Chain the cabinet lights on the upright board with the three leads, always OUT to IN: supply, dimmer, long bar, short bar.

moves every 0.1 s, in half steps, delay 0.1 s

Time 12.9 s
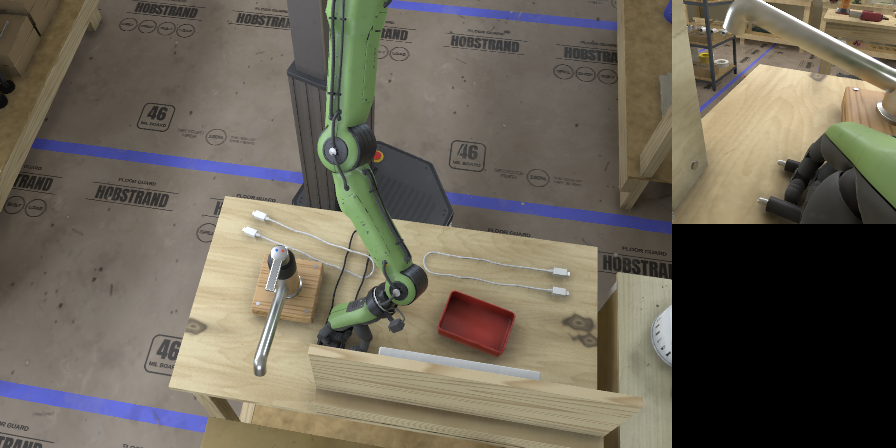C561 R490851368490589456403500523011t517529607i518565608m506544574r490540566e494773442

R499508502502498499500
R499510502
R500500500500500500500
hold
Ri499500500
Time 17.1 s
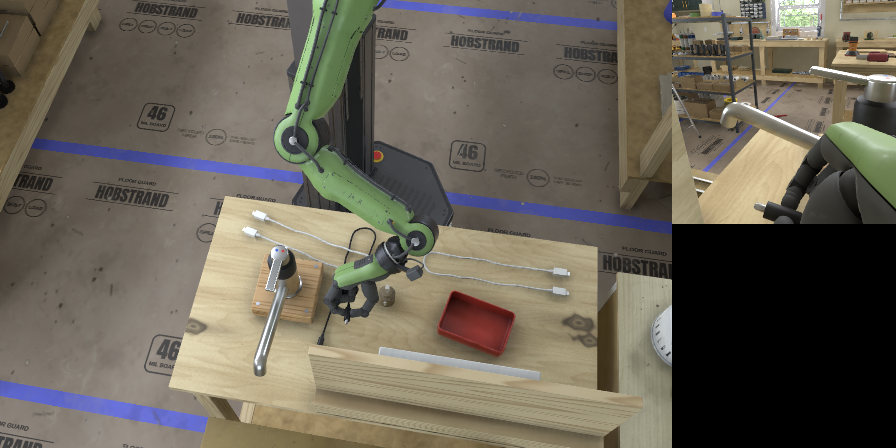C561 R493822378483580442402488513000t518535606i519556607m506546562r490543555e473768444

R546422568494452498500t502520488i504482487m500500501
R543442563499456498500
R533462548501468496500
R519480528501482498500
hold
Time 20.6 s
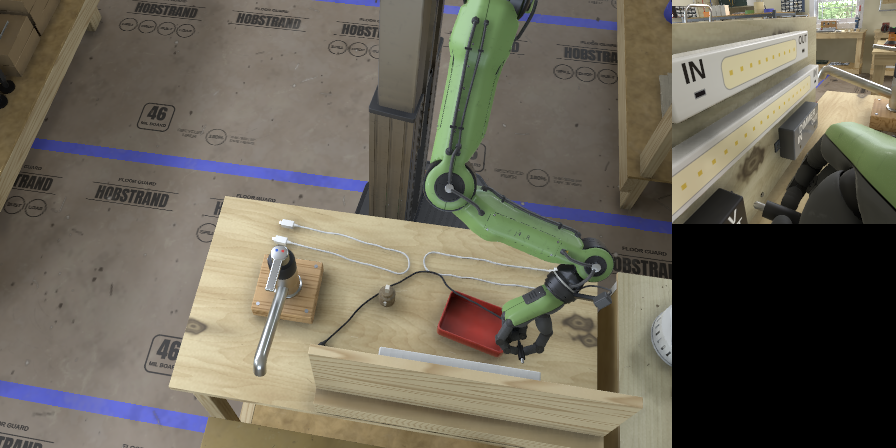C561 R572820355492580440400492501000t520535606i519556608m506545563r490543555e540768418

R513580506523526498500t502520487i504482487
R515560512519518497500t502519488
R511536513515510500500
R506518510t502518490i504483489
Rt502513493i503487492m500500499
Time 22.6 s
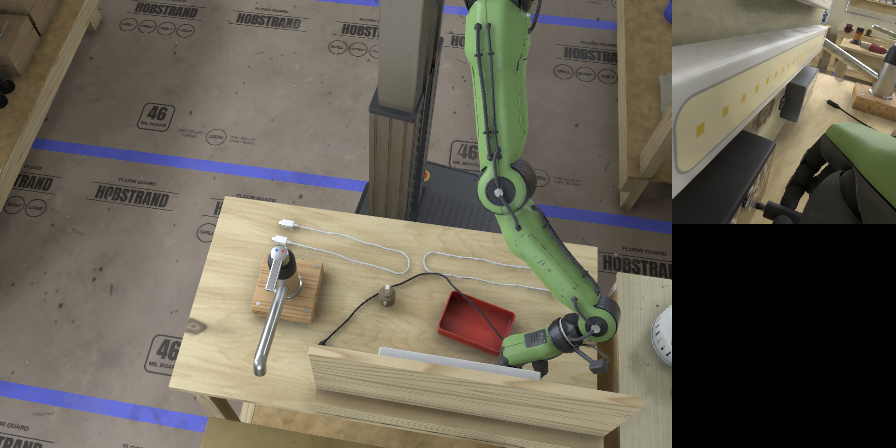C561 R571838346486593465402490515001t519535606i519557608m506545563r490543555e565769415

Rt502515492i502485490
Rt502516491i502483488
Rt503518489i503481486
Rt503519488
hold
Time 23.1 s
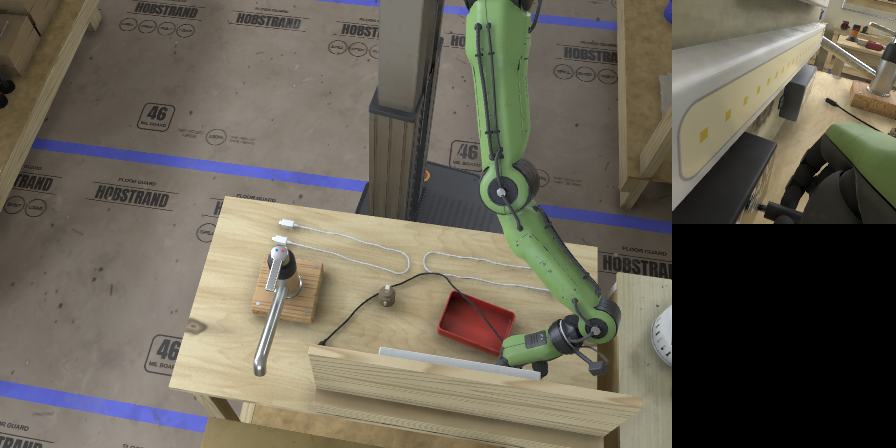C561 R571838346486592465402491516000t518536606i519557608m506545563r490543555e566768415

R500500494501502498500
R501500490501506498500
R500500485499510496500
R499500481498512493500
R497500479498512493500
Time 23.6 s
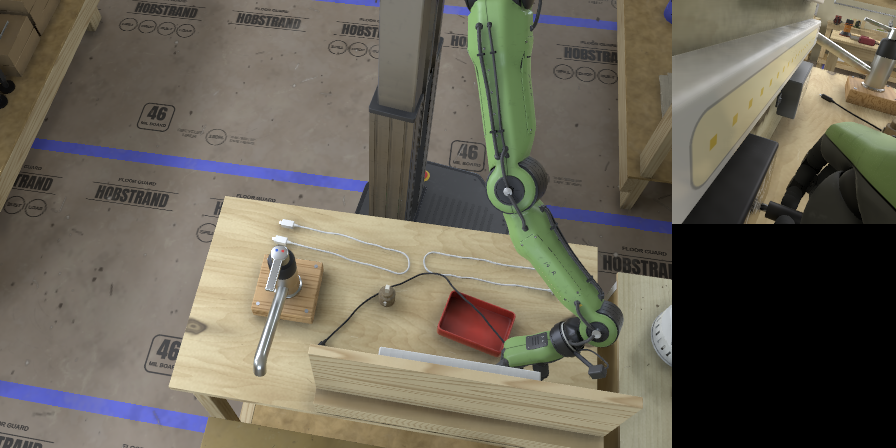C561 R572838345486593465403493521000t518536605i519557608m506545563r490543555e569767414

R495500478498510493500
R493498480
R493498481499502498500
hold
R494500482t504518489
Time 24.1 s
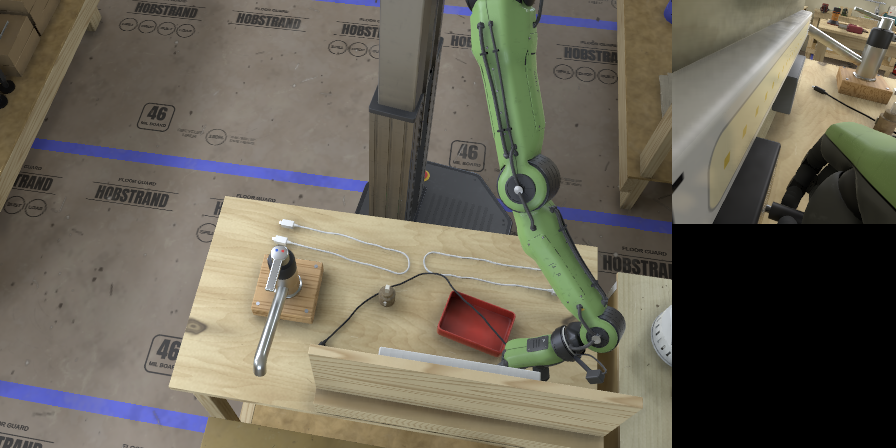C561 R572838344486593465404496527000t516536605i518557608m506545563r490543555e573764412

hold
hold
hold
R499498489501502498500
Rt506524482i506476481r500500501
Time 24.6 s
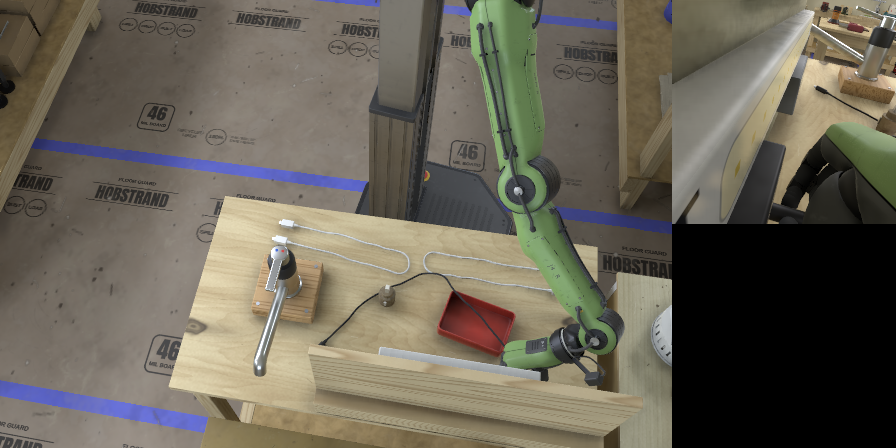C561 R571838343487593464404497527000t515536605i519557608m506545563r490543555e573764412

R497500489501502498500t507526481i506475480
R497500487499502498500i506475479
hold
R496500484
R496500484501500498500
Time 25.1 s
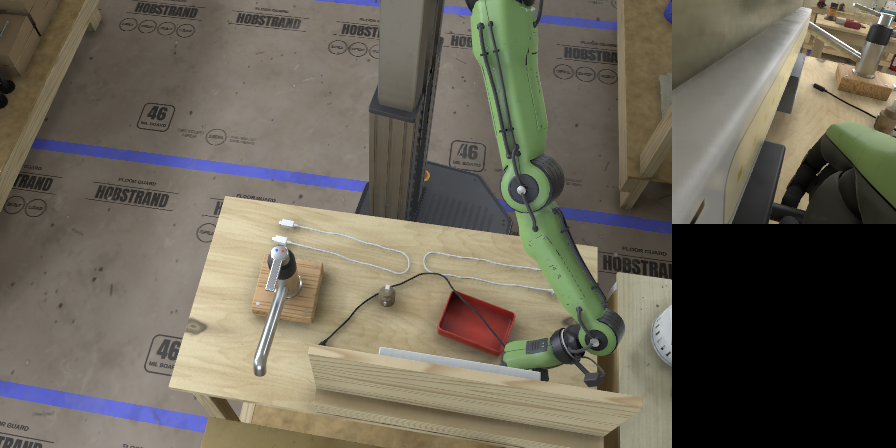C561 R571838343487593464404498529000t515537605i519557608m506545563r490543556e574763412

hold
hold
R496498484502492501500
R496498484503484503500t506520486i505479485
R495500486503482505500t502507496i502492496
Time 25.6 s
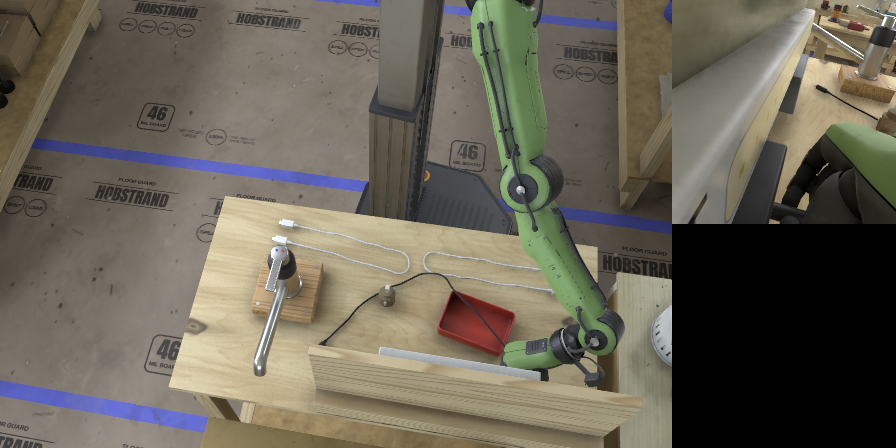C561 R571838343487593465403496526000t515537605i518557608m506545563r490543556e574763412

R498500491501484504500t500499500i500501500
R498500493501490502500t500498500i500502500
Rt500497501i499503500
Rt500495502i499503500
Rt502491501i499507500m500499505r500498504
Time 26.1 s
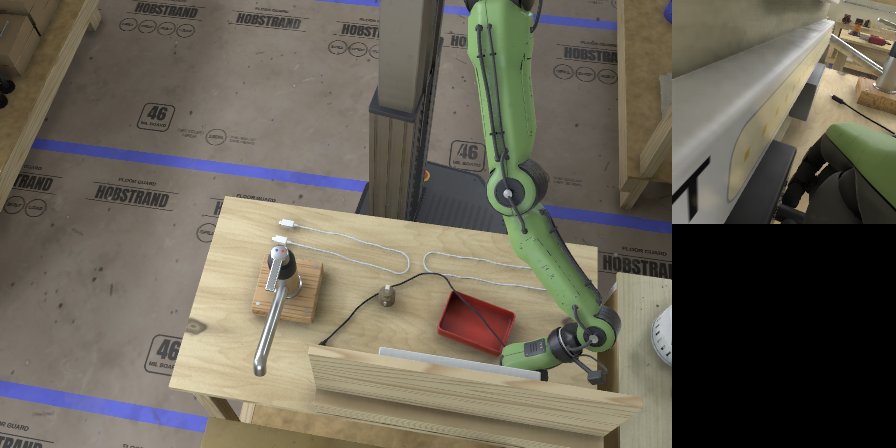C561 R571838342488593465402494517003t514534605i518560608m506545563r490543556e569766413

Rm500498507r500499505
R501496502500500500500t503497500m500498507r500499505
R504490509499500504500i500501500m500500506r500499505
R507480520498500508500m500500505r500499504
R510472540497500510500r500499504
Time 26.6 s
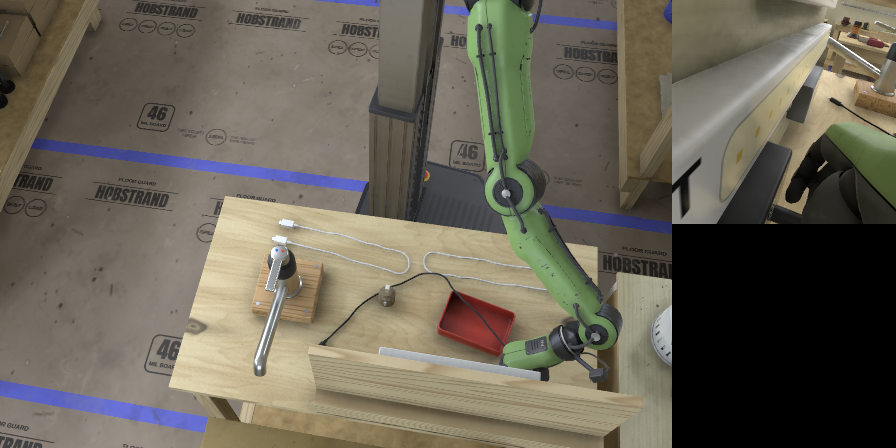C561 R571837343487593465402493517013t517527606i517567608m506543571r490542562e568766413

R513470553495496511500
R505486557490486506500
R494504554489476501500
R489514543492474498500
R492512529495480497500
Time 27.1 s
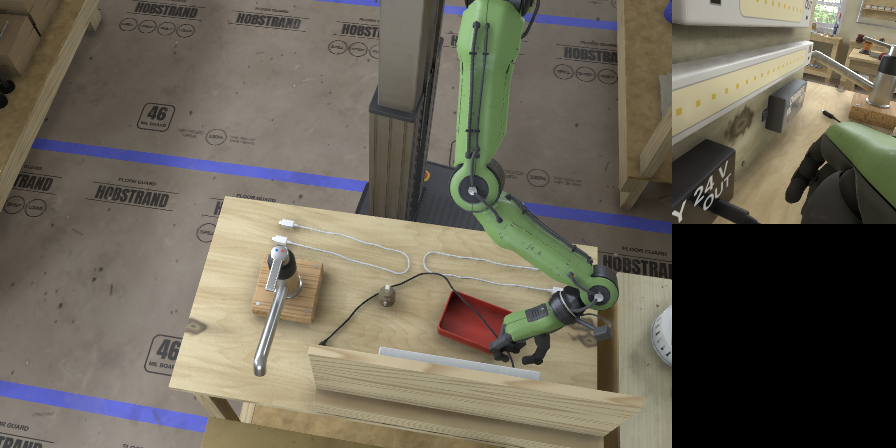C561 R572833356486589456401487506012t517528606i517567608m506543574r490541566e553772419

R498508514
R503504505
hold
hold
B500500499
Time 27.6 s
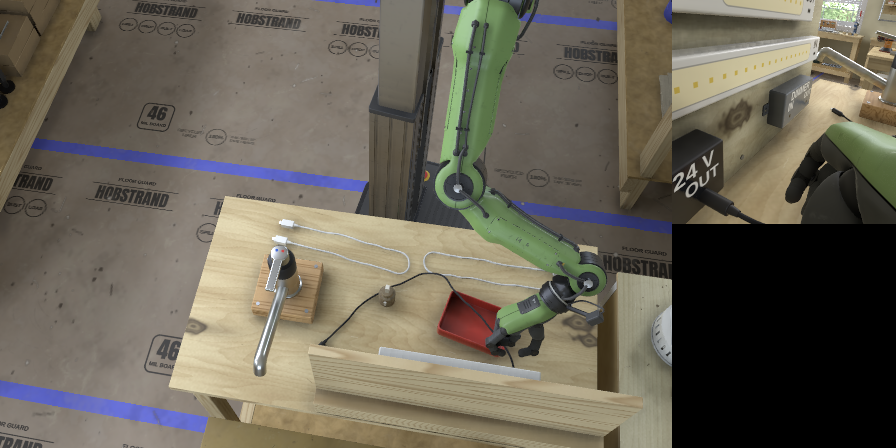C561 R572835359490588454401489500012t517528606i517567608m506543574r490541566e546774422

B500500492
B500500479
R498500499 B500500464
B500500451
B500500440
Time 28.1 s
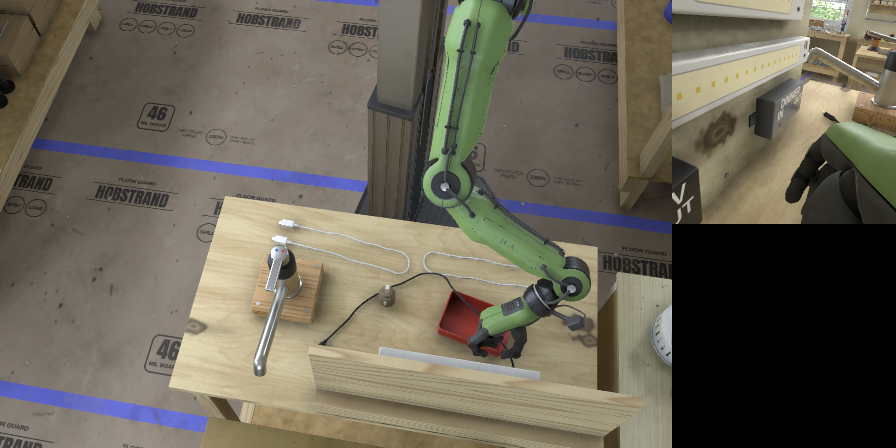C561 R560835358487588455401489507012t517528606i517567608m506543574r490541566e540774423

R498500501 B500500431
B500500426
B500500425
B499500426
B499500430
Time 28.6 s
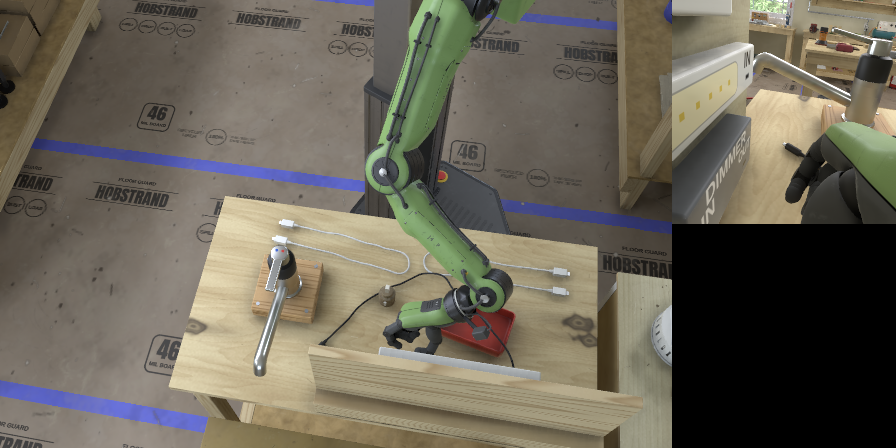C561 R517835363476588460406489532012t517528606i517567608m506543574r490541566e516774430

B500500437
B500500447
B500500460
R502498499 B500500474
B500500488
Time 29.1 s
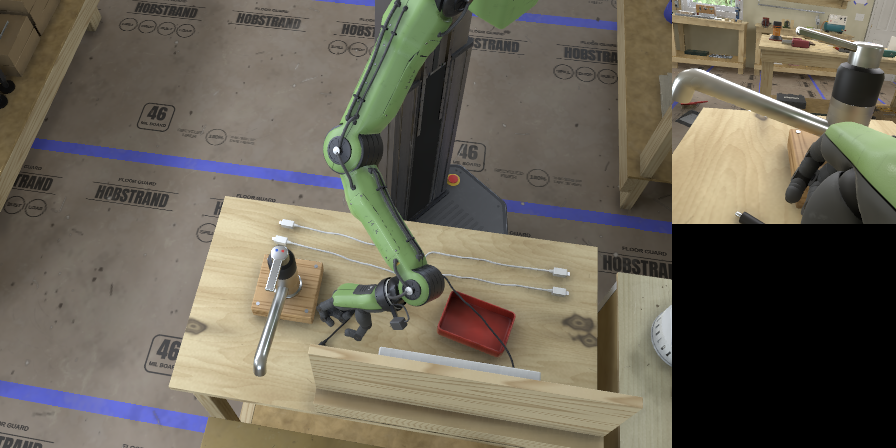C561 R487835374468588465414489550012t517528606i517567608m506543574r490541566e497774441

R502498499
hold
hold
hold
hold
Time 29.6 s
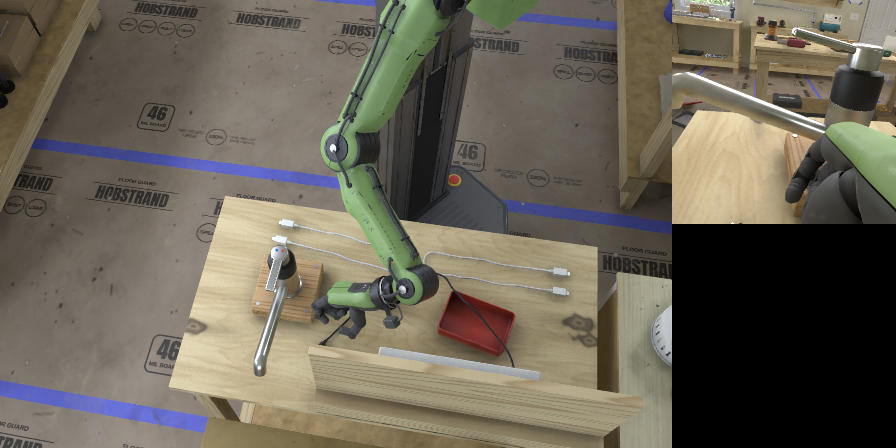C561 R485835374468588466415489551012t517528606i517567608m506543574r490541566e496774442

R501534513493508496500
R503564521488516493500
R501552519489512493500
hold
R500502500
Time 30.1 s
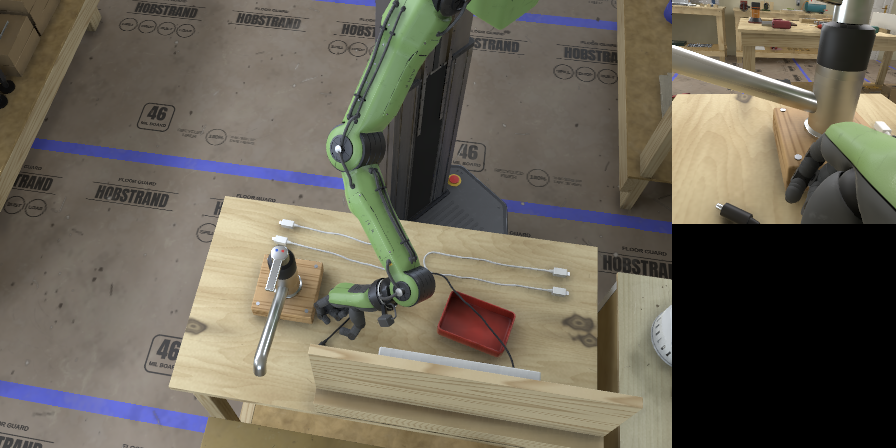C561 R486843377469587463418495558012t517528606i517567608m506543574r490541566e498776444

hold
Ri500499500
R499500498t500503499i500497499m500500499r500500499
R496502493t500501500i500499500m500501500r500499500
R494502490
R492502490498500499500m500500501r500500501
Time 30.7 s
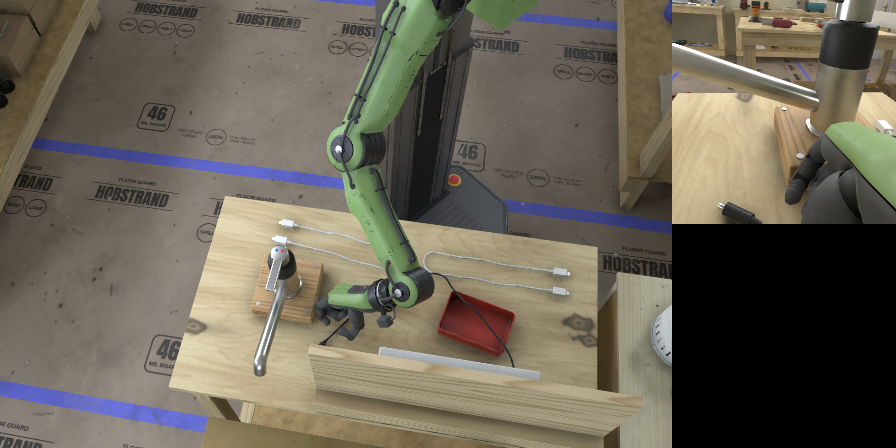C561 R485844377469587462418496558010t517529606i518565607m506543573r490540565e499776443

R492502492
R494500492
R494502492
R494502490
R494504492
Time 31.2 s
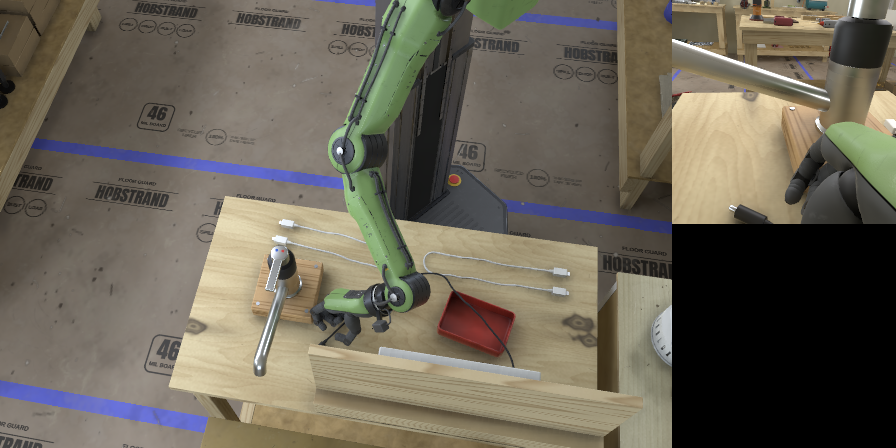C561 R483844374469587462418497558011t517529606i517565608m507543574r490540566e499776442

R492504492498500499500
R492504492
R494504492
R494504492501500498500
R494504492
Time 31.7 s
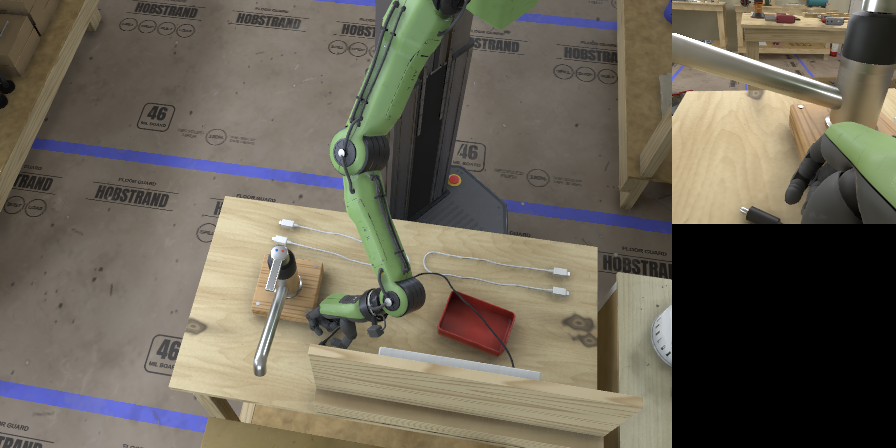C561 R481846372470587461418498558011t517529606i517565608m507543574r490540566e500775440

R492504492
R494504492
R494504492
R493504494
R495508497501500498500
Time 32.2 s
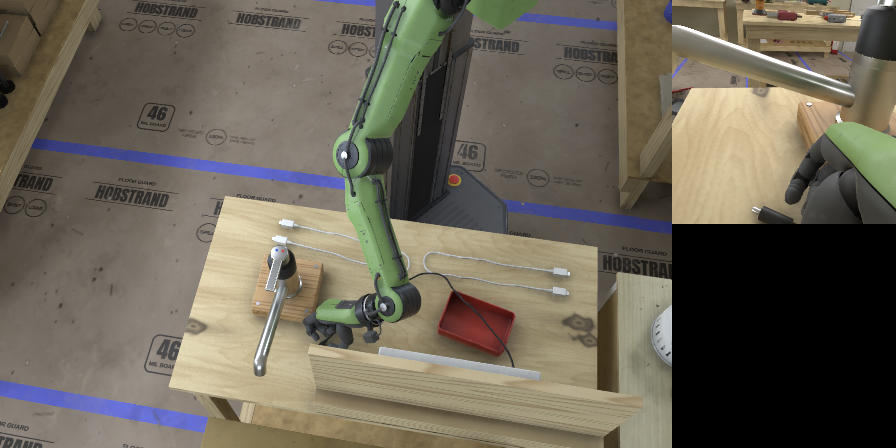C561 R480847370471588461418499558011t517529606i517565608m507543574r490540566e502775438

R498510499
R500512500501500498500
R502510501501500498500
R502508499502500499500
R502506499502500499500
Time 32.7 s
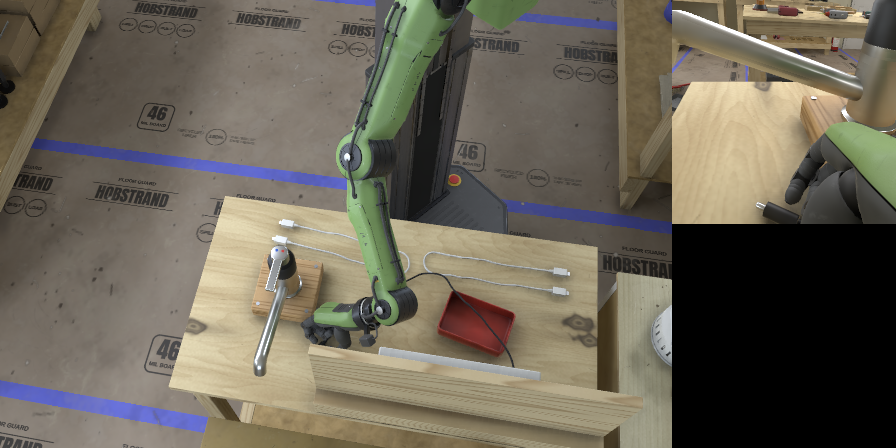C561 R479849369472588462418500558011t517529606i517565608m507543574r490540566e503775437

R502506499
R502506499501500498500
R502506499501500498500
R500508500
hold
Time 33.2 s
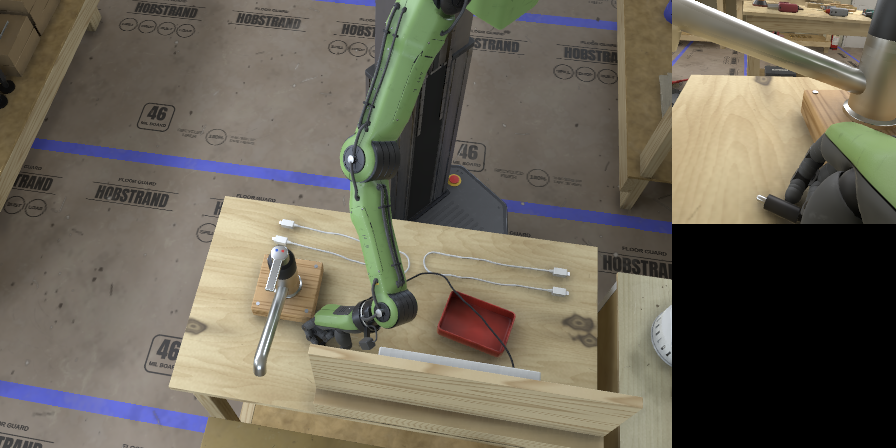C561 R479851369474589463418500558011t517529606i517565608m507543574r490540566e505775436

hold
R498504501
R495508503t500504500i500496500
R495508505502500501500t500505500i500495500
R495508503
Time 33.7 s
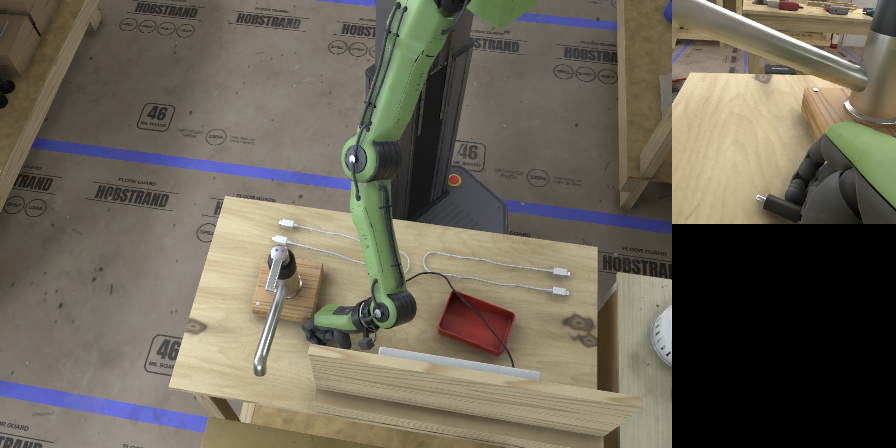C561 R479852369474589463418501558010t518529606i518565607m507543574r490540566e506775435

Ri500496500
Ri500496501
Rt499502501
R498506501500500500500t499502501i500496501
Rt499499500i500500501
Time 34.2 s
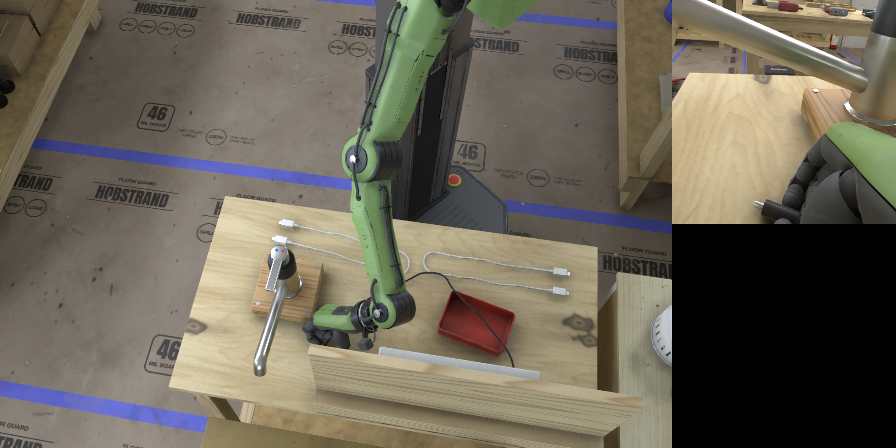C561 R479852369474589464418500558003t518533606i518559607m507543574r490540566e506774435

Rt499501499i500498499m500500499r500500499
Rt500503498m500500497r500500497
Rt500503499
R499506502i501497499m500500497r500500497
Rm500500497r500500497
hold
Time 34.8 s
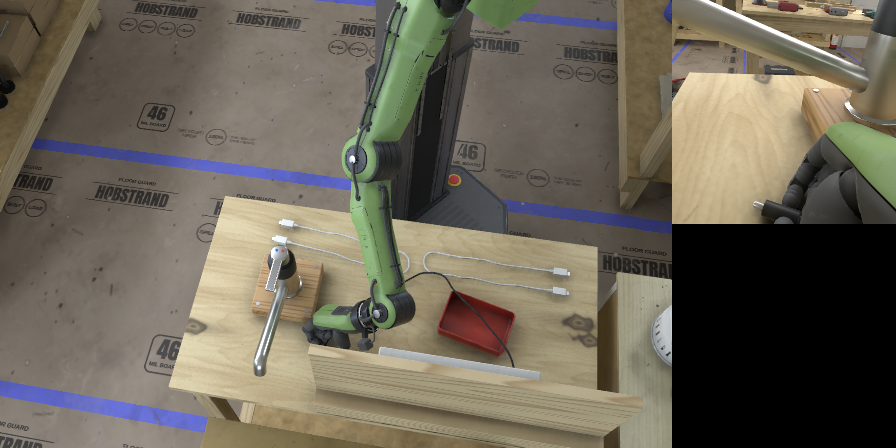C561 R479852369474589463419500558001t518534605i519558606m507543571r490540563e506775435

Rt499502500i500497500m500500497r500500497
Rt499504499i500495499m500500497r500501497
Rt500511495i501490495
Rt501518490i503484490m500501498
Rt502520489i504483489m500501498r500501498
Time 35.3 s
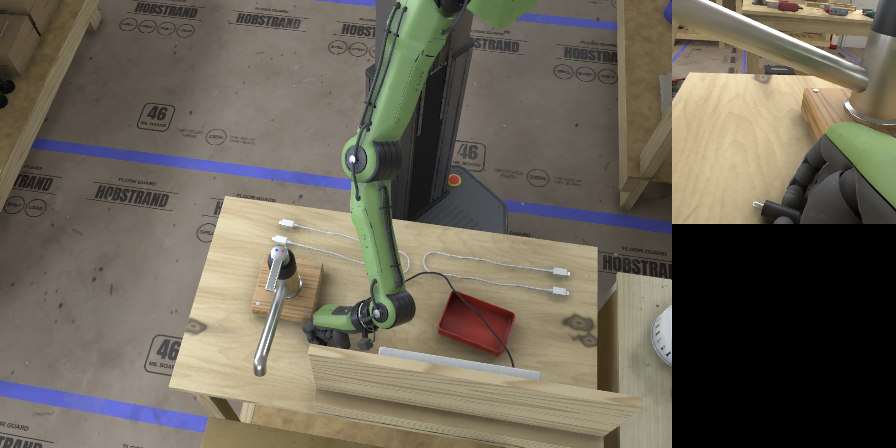C561 R479852369474589463419500558001t518535605i519557607m507543567r490541559e506775435

Ri504482489m500501498
Rm500501498r500501498
Rm500501498
R500502500r500501499
R500484500501500504500
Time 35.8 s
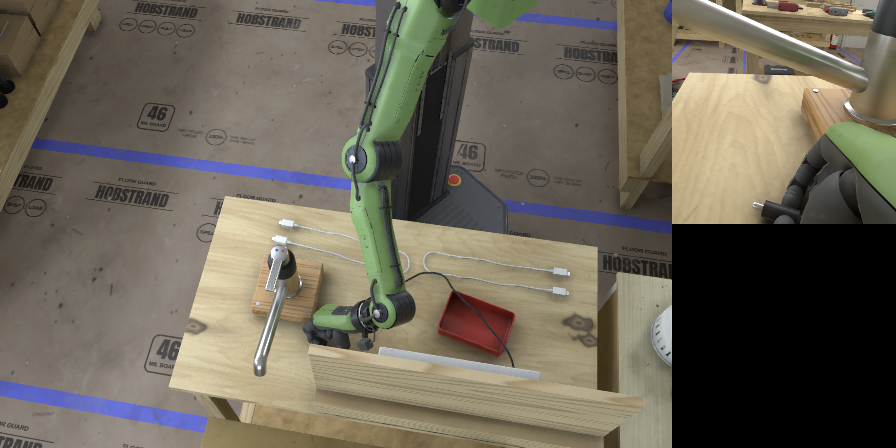C561 R479852369474589463419500558000t518536605i519557607m507545563r490543556e506775435

R502462499500500506500
R515442506501492511500t502518489i504483489
R532434521504480509500t502513492i503487492m500500499r500500499
R545434541504474509500t501509495i502491495m500500498
R547434550504472507500t501511494i502489493m500500499
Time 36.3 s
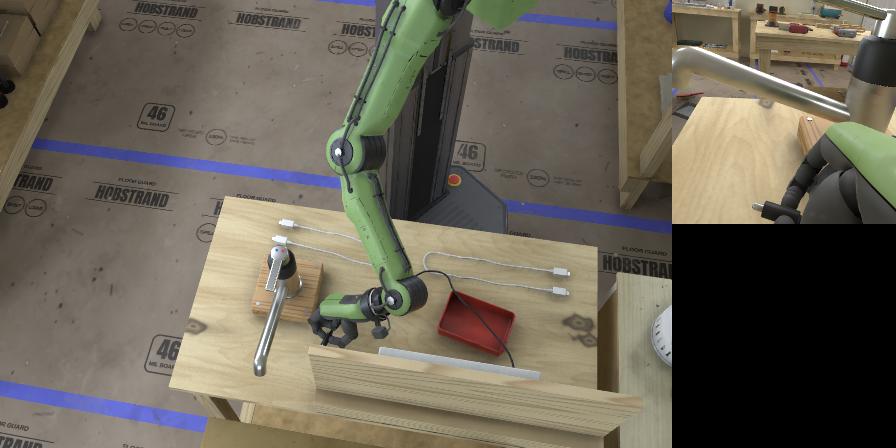C561 R483840372471588463414493550000t518536606i519557607m507545563r490543555e498774440

R542426551500470506500t502514492i503487492
R537418547494468507500t502516491i503485490m500500501
R535412540488466505500t502518489i504483489
R534408536484466504500t502519488i504482487
R538410535481466501500t503519488r500500501
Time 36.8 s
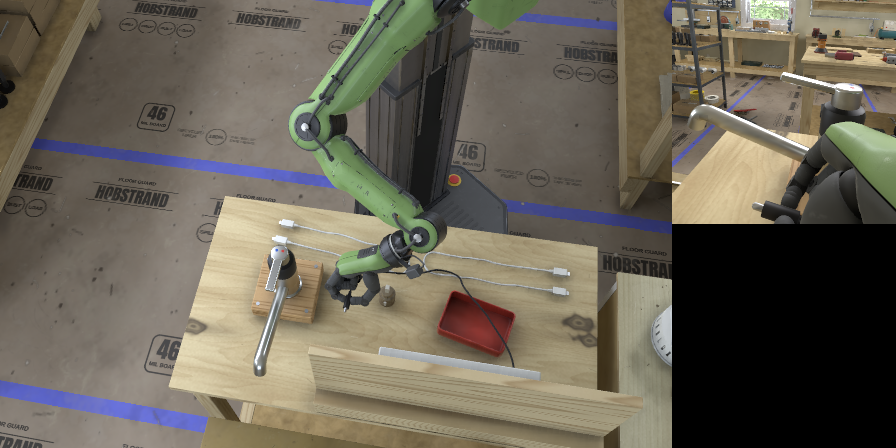C561 R494819383478584451404490525000t518536606i519557607m507545562r490543555e481767450

R542418536484466498500
R537440531488474497500
R525462523495482497500
R513482512t502518489i504483488
Rt502513493i503487492m500500499r500500499
